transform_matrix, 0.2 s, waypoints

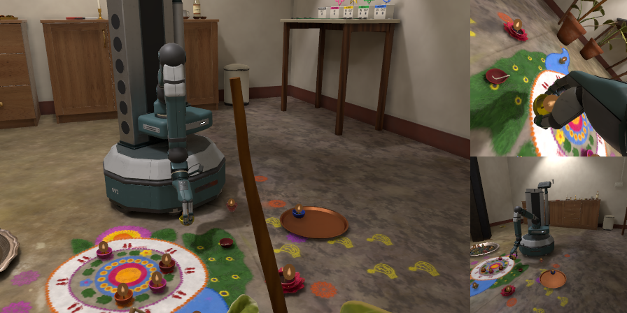R 430 -251 120, 0 0 -100, 81 -59 0, 48, tips 15 16 124, 21 78 126, 4 79 125. Base. Camera 1453 -1146 815, -63 71 -32, 75 66 0
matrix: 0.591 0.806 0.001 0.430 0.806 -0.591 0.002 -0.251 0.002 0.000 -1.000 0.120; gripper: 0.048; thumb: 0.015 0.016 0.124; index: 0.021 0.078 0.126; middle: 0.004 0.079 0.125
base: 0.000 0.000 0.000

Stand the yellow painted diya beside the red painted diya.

matrix: 0.685 0.728 0.006 0.403 0.728 -0.685 -0.005 -0.302 0.001 0.008 -1.000 0.120; gripper: 0.033; thumb: 0.016 0.026 0.123; index: 0.020 0.071 0.125; middle: 0.004 0.076 0.125
